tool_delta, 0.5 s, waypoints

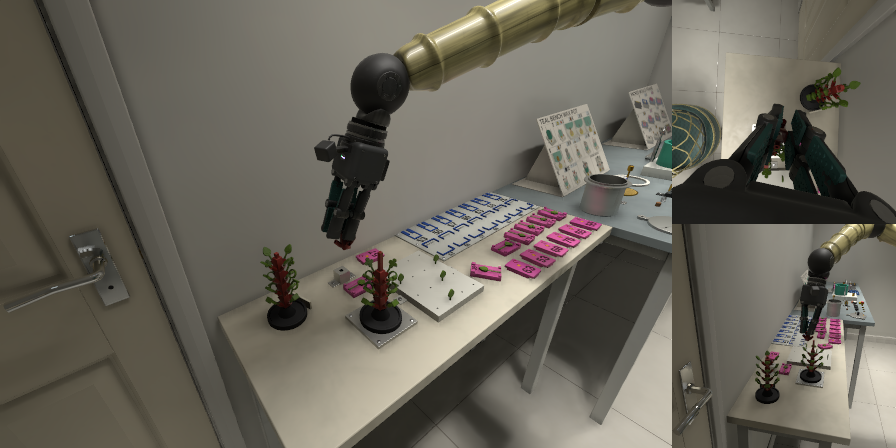R -11 256 486, -32 94 -12, -37 -1 93, 14. Camera 506, -3 46 89, 100 7 0

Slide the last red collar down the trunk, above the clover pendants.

R439499490510500476486
